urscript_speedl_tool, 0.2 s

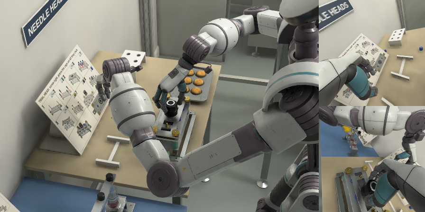R 20 1172 1423, -2 100 2, -90 -1 -44, 53, tips 21 21 154, 35 93 155, 8 95 155. L -231 1156 1440, 0 100 0, 61 0 -80, 38, tips 21 -29 153, 34 -87 154, 9 -87 154. Base. Camera 1349, -2 64 77, 100 3 0

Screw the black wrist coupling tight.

speedl(in_tool([-0.003, 0.001, 0.001, 0.00, 0.01, -1.49]), a=5) # right
rq_move(110) # right
set_thumb([0.000, -0.021, 0.000]) # right
set_index([-0.005, 0.036, -0.005]) # right
set_middle([0.004, 0.042, -0.004]) # right
speedl(in_tool([0.000, 0.000, 0.000, 0.00, 0.00, 0.00]), a=5) # left
rq_move(173) # left
set_thumb([0.000, 0.000, 0.000]) # left
set_index([0.000, 0.000, 0.000]) # left
set_middle([0.000, 0.000, 0.000]) # left
set_base([0.000, 0.000, 0.00])
